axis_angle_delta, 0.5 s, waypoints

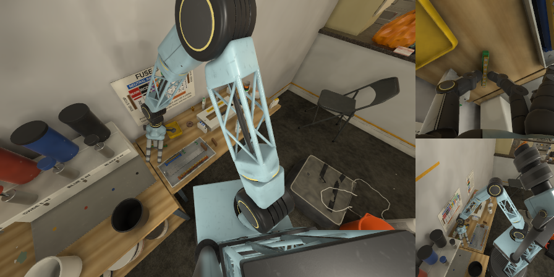R 491 429 33, -3 21 -98, -99 13 6, 10, tips 0 -17 176, 30 125 157, 0 16 178, -30 123 159. Camera 10 193 756, 55 -8 -83, -15 -99 0

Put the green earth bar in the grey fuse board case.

position: 0.0 0.0 0.0; gripper: 0.0; thumb: 0.0 0.6 -0.2; index: 0.0 -0.3 0.2; middle: 0.0 -0.9 -0.3; ring: 0.0 0.0 0.0
